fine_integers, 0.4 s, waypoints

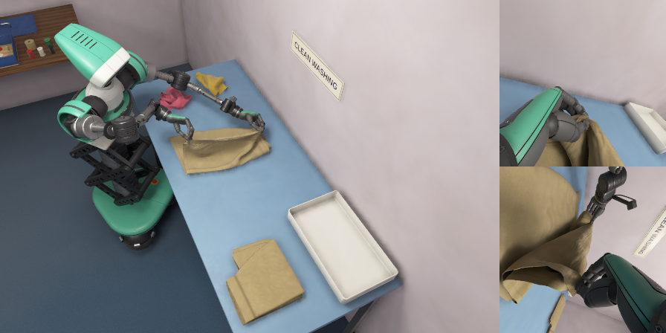R 465 1 964, 61 -62 -49, 71 70 0, 0, tips 20 49 121, 15 63 126, 4 55 124, -12 52 122, -27 55 110. L 764 235 906, 67 -67 -33, -71 -71 0, 0, tips 15 -45 122, 18 -61 126, 3 -57 125, -13 -52 122, -28 -54 110. Base. Camera 1150 -1123 2320, -19 60 -77, 94 33 2
46541,58,96374,8186,19488,-4815,0,2040,4885,12056,1539,6276,12621,435,5482,12380,-1223,5192,12161,-2732,5473,10959,76358,23481,90562,20825,-8643,14763,0,1450,-4509,12223,1801,-6051,12625,288,-5725,12530,-1256,-5168,12168,-2763,-5394,10957,0,0,0

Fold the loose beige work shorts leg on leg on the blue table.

44481,2161,93968,8233,19556,-4751,0,1950,6979,10797,1945,3816,11675,442,4933,12115,-1224,5185,12162,-2725,5469,10959,75819,24387,89428,20938,-8650,14621,0,1941,-7277,10712,1946,-3883,11789,492,-4784,12106,-1255,-5152,12164,-2762,-5459,10952,1,3,0
